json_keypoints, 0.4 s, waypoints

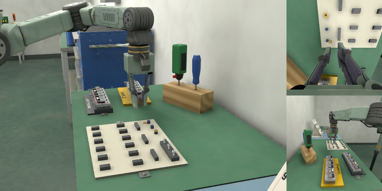R 671 -99 842, 0 1 -100, -100 -4 0, 19. Base. Camera 499 -941 1130, 20 93 -30, 98 -22 -1
{"arm": {"points": [671.7, -100.2, 962.4, 690.8, -98.7, 842.4, 652.0, -100.1, 842.5]}, "base": [0.0, 0.0, 0.000]}

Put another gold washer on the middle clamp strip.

{"arm": {"points": [698.3, -177.8, 948.1, 717.6, -177.2, 828.1, 678.8, -178.5, 828.1]}, "base": [-0.5, 0.2, 0.000]}
